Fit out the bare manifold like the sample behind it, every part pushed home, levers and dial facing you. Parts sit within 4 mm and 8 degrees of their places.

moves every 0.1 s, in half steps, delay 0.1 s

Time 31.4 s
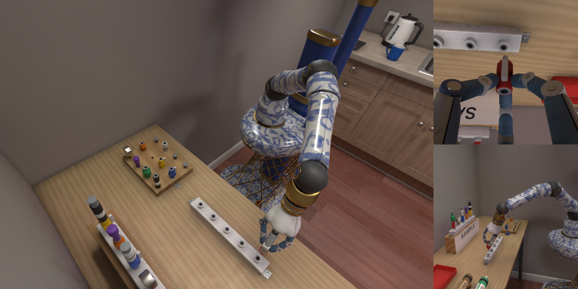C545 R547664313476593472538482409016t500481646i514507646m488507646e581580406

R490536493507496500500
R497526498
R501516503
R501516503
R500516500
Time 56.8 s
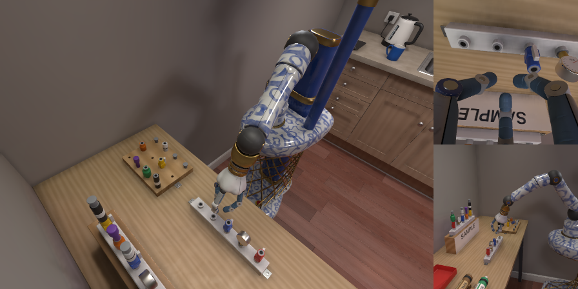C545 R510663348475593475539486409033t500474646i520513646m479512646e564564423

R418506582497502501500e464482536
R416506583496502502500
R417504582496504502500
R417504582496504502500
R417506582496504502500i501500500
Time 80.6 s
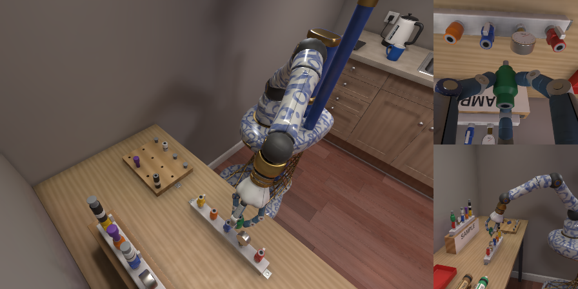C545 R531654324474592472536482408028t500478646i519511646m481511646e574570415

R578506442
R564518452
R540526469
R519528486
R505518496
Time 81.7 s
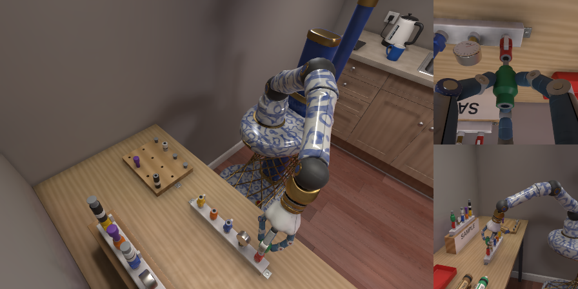C545 R546659313475592472536482409028t500478646i519511646m481511646e580578407

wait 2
R500504500502500501500
R500510500
R500512500
R499512502i486491492m512493495
R499514502
R500514500
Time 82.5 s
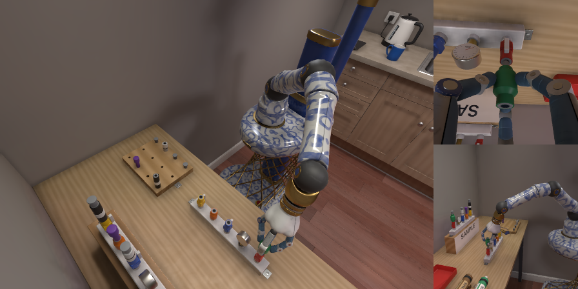C545 R545662313474593472536483408028t500478646i519511646m481511646e580579406

R500510500
Rt500513495i486490493m514493494
Rt500514494i484489492m516491493
Rt500516493i482487490m518490491
R500506500t500517492i481487488m519490490
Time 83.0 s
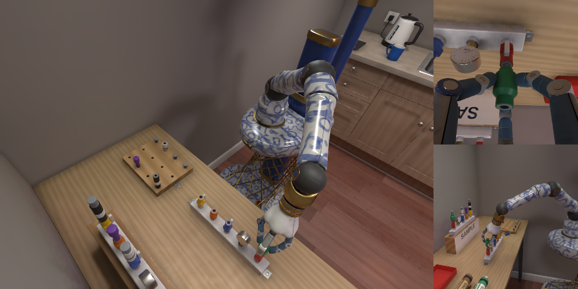C545 R546663313474592472536483408027t500478646i518511645m481511646e580580406

R500512500
R500520500i481486489
R500526500
R498528499
R500528500
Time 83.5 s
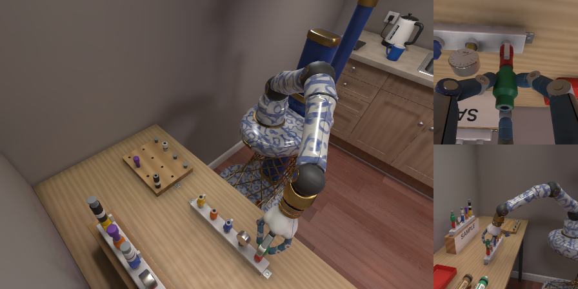C545 R546665314474592472536482409026t500479645i517512645m481511646e580580406

R499528497t500515494i482488490m521488489
R499526497
hold
hold
hold
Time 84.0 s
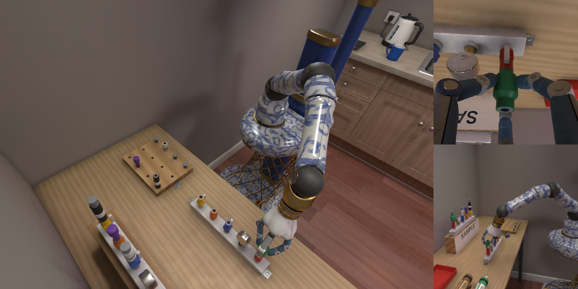C545 R546667314474592472536482409026t500480645i516513645m480511646e580581405

R499510497
R499502497
R499498497
R498496499
R498496499
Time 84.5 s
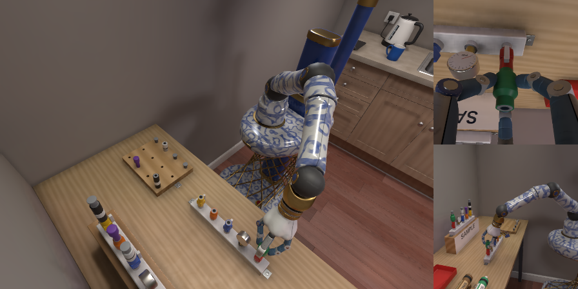C545 R546666313474593473536483408026t500479645i517513645m481510646e580581405

Rt500510496i488491494m514493493
Rt500512495i486490493m516491492
Rt500514494i483489491m518490490
Rt500511495i486491493m515492492
Rt500504499i495497498m505497498
R500494500t500499500i501500500m499500500
R500474500t500499500i501501500m499501500
R499450502t500498500i501501500m499501500
R491430513t500498500i501501500m498501500e501472523
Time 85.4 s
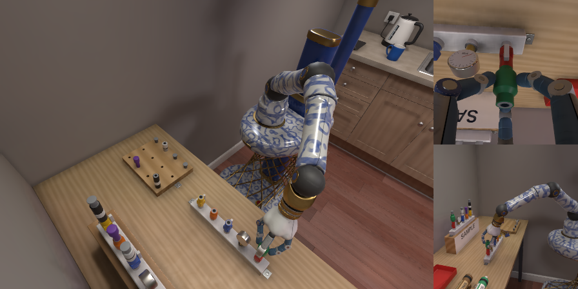C545 R545663313474593472536483408031t500476646i519513646m480511647e580579407

R478426529t500494500i505502500m494503500
R461448551t500493500i508503500m493504500
R444478568t500494500m494504500
R436500580i505501501
R431512586
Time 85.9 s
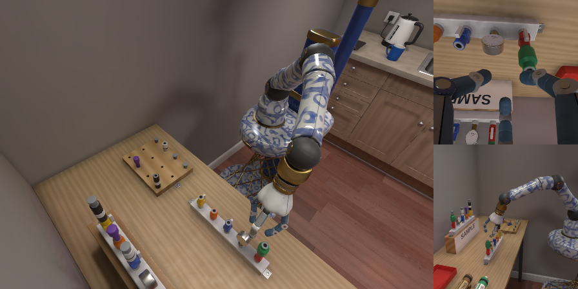C545 R536650325474592472536482409045t500469646i526516646m473515647e576567418

R429514590499502502500
R428516591i501500500
R429514590
R429516590500502500500
R427516588499502502500
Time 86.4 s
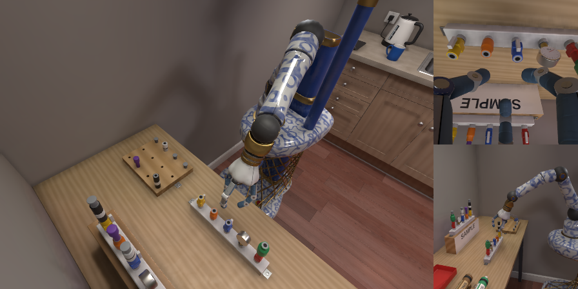C545 R518654348473592471536481409048t500468646i528516647m472516647e568558431

R430514588499502502500t500499500
R430514588499502502500e476486535
R429514590499504502500
R429514590
R429514590
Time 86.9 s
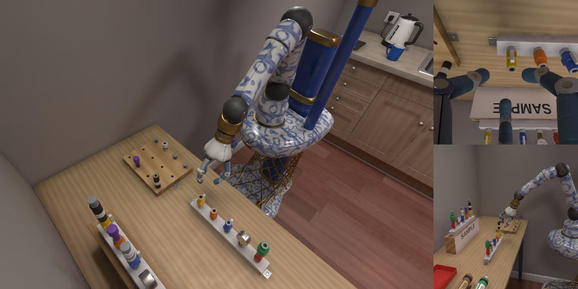C545 R499658372472591470534480408049t500467646i528516647m472516647e561554442

R427516588501502503500
R427516588
R429514590499502502500
R428514591
R429514590499502502500
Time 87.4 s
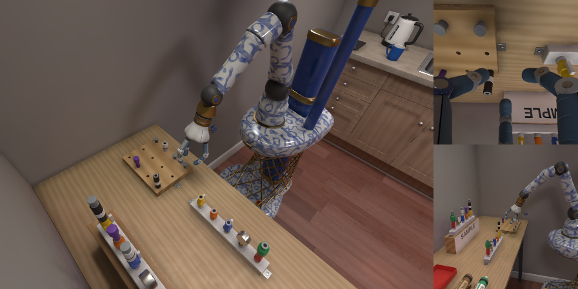C545 R480662396470590469533479408049t500467646i528516647m472516647e550553451

R427516588
R429516590499502502500
R430516588
R436518580
R447524568
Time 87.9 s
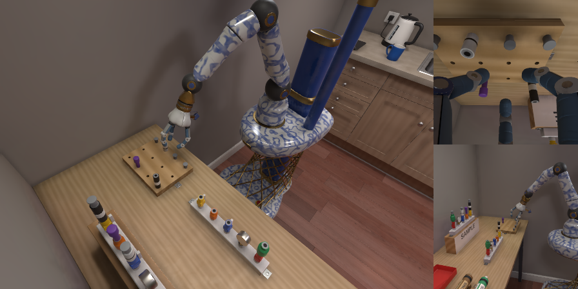C545 R462667419469590469532479408049t500467646i528516647m472516647e537557461

R466530542
R484530520e474514502
R495520507
hold
hold
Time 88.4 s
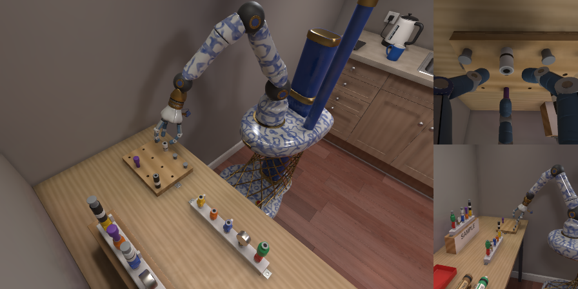C545 R455673427469590469532479408049t500467646i528516647m472516647e531560463

hold
hold
hold
R500514500t500504500i496497500m505498500
R501528498
R501534498t500504500i496498500m505497500
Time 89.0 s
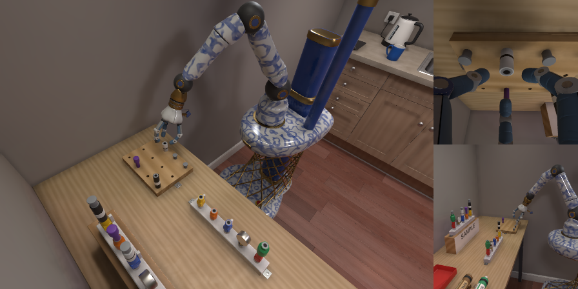C545 R456675427469590469532479408045t500469646i527515647m473515647e530561463

R500532500t500504501i495498500m505497500
R500526500t500504501i496498500m505497500
R500518500t500504500i496498500m505497500
R500508500t500506500i496497500m505497500
Rt500506500i496497500m505497500
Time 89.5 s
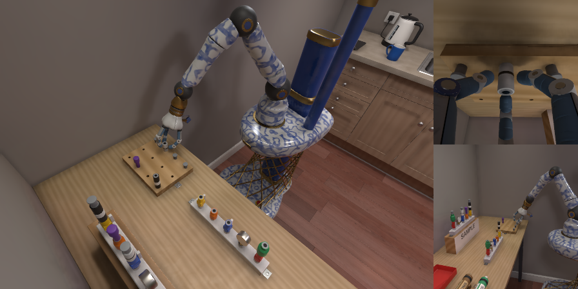C545 R456681426469590469532479408032t500475647i521512647m480512647e526563464

R500502500t500505500i496497500m505497500
Rt500506500i495498500m505497500
R500500500t500506500i495498500m505497500
Rt500501499i498499499m502498499
Rt500507496i491494495m511494494
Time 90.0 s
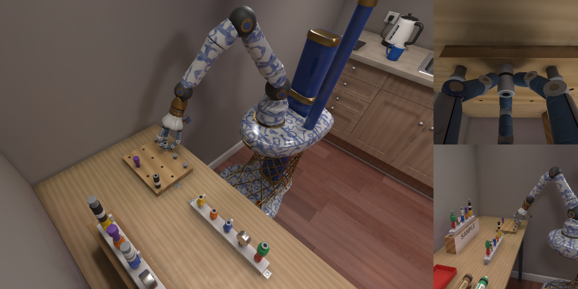C545 R456682427469590469532479408020t500482648i517510648m485509648e525563464

Rt500513493i483489490m519489488
R500496500t500518491i478488486m522488485
R500478500
R501456498m520489487
R509436487
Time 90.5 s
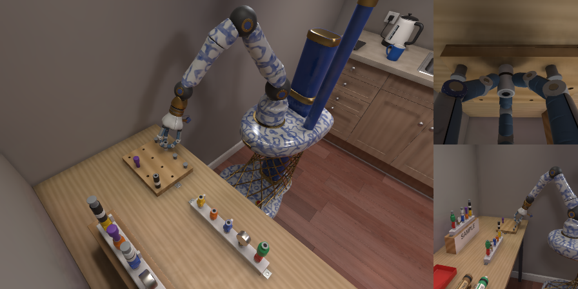C545 R456680427469590469532479408017t500483646i516509646m488507646e527563464

R520428475i479488487m519489488
R537444453
R551464433
R558478419501500498500
R562484414
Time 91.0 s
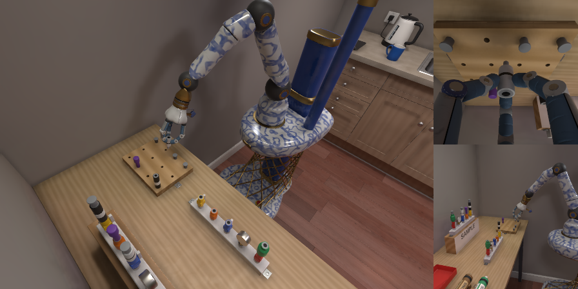C545 R464665415469590469532479408016t500483646i516509646m488507646e542555457

R563486412501498498500
R564484413502498497500
R564484413502498497500
R564486413502498497500
R563486415e540504459
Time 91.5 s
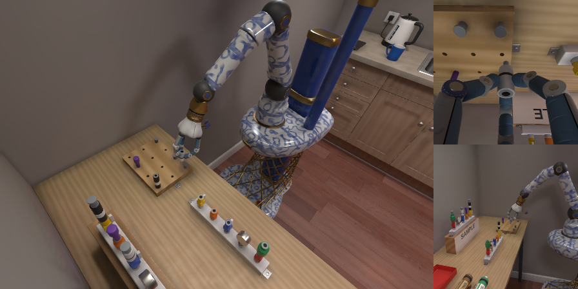C545 R481661392471591470533480408016t500483646i516509646m488507646e552554447

R563484415502500497500
R564484413502498497500
R564486413502498497500
R564486413
R564484413501498498500
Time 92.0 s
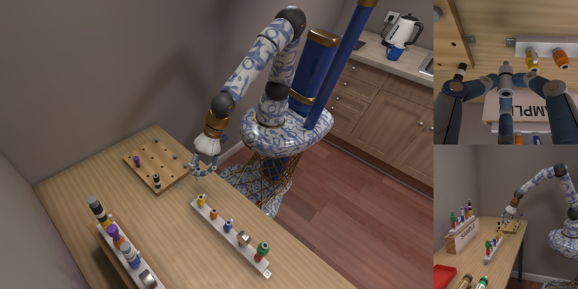C545 R497658369474592472533482407016t500483646i516509646m488507646e561556437

R563484415501498498500
R563484415501498498500
R563484415501500498500
R560488415501500498500
R552502427
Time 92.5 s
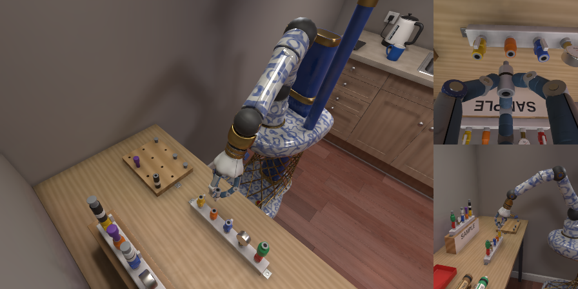C545 R513654349475593474533483407016t500483646i516509646m488507646e566560428

R541516443
R525524466e516522470
R513528485e509514480
R503518495e502506489
R498506499
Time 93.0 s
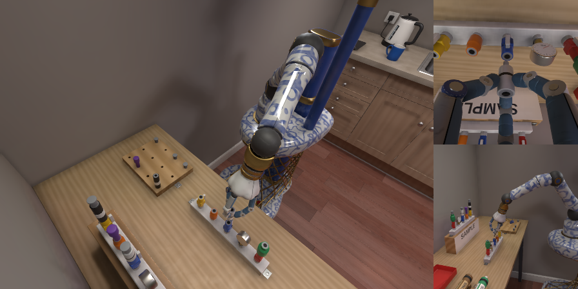C545 R522659336475593474534483407016t500483646i516509646m488507646e570566419

Ri479487487m518490489
hold
R499500502501500498500
R497504501505500496500
R495510497508500491500
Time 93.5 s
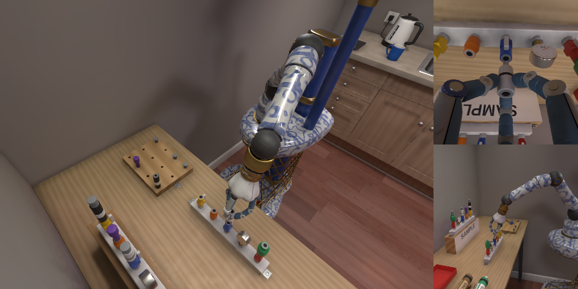C545 R522659336476594475533484407017t500483646i516508646m488507646e570567418

R496514495
R498512499
R502514501
R500514500
R500512500
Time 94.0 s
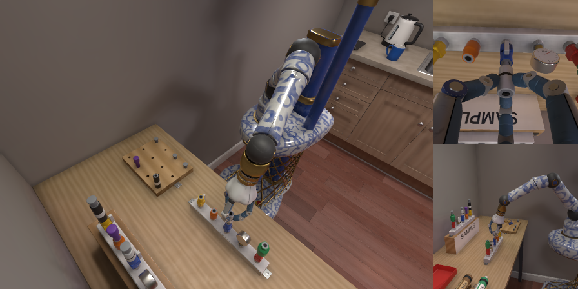C545 R521663335479595478533485407016t500483646i516508646m488507646e568569416

hold
hold
hold
R500512500
R500520500
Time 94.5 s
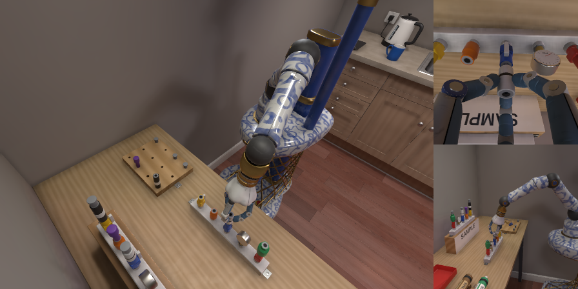C545 R521663335479595478533485407016t500483646i516509646m488508646e568569416

R500526500
R501526503
R500528500t501516492i481486487
R499524497t500515492i480488488m520488487
R500522500
